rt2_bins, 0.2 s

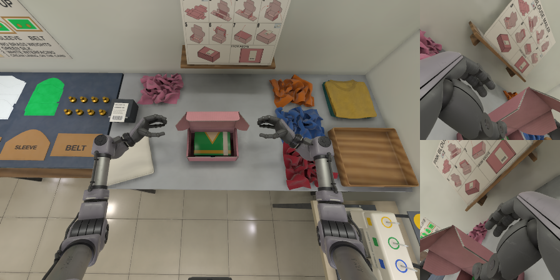R 532 -226 987, 0 100 -9, 100 0 0, 53, tips 15 14 124, 24 83 125, 5 81 125, -14 81 122, -35 80 111. L 536 208 987, -1 -100 -9, -100 1 0, 51, tips 15 -16 124, 24 -83 125, 5 -80 125, -14 -81 122, -35 -81 111. Base. Head 0 69. Camera 216 0 1654, 36 0 -93, 0 -100 0

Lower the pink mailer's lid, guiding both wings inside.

0 133 131 127 124 128 129 137 128 130 128 128 126 128 128 127 128 128 127 128 129 126 128 132 124 127 133 128 126 140 128 128 128 128 131 128 128 129 128 128 129 128 128 130 128 128 128 128 128 128
